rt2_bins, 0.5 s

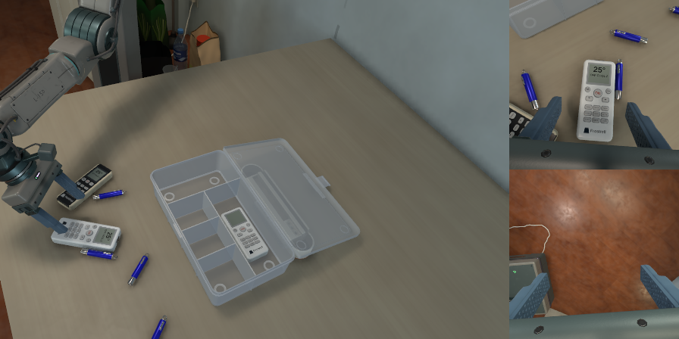R 527 -710 1084, 0 0 -100, 0 -100 0, 110. L 697 335 836, -8 54 -84, 99 14 0, 77. Camera 1099 731 1566, -67 -6 -74, -25 96 14

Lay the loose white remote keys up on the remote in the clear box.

0 128 128 128 128 128 128 0 132 130 89 128 128 128 77
